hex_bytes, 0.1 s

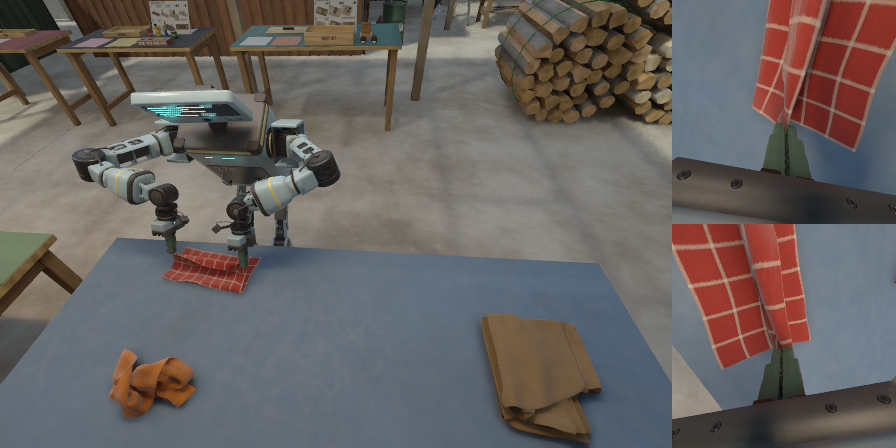R -638 855 718, -9 91 -41, -18 -42 -89, 1. L -361 871 655, -6 90 -43, 20 43 88, 2. Base. Camera 1736, -3 72 69, 100 4 0

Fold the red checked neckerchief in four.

7FD78381976980E808FFF7FC85381189B8067F9FFF800800800
